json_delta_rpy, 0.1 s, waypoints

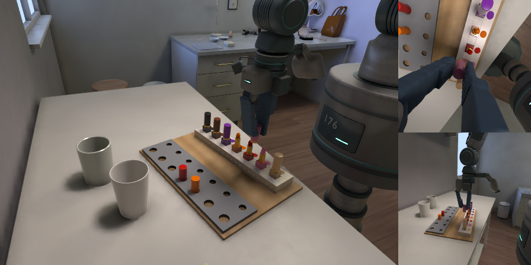R 447 32 128, 1 0 -100, -96 -29 -1, 18. Base. Camera 765 482 419, -31 -81 -50, -94 34 3

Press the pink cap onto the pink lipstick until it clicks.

{"arm": {"position": {"x": -17.8, "y": 14.3, "z": -7.0}, "rotation": {"roll": 0.7, "pitch": 0.3, "yaw": -0.1}, "grip": 0.00}, "base": {"forward": -0.2, "left": -0.1, "turn_left": 0.0}}
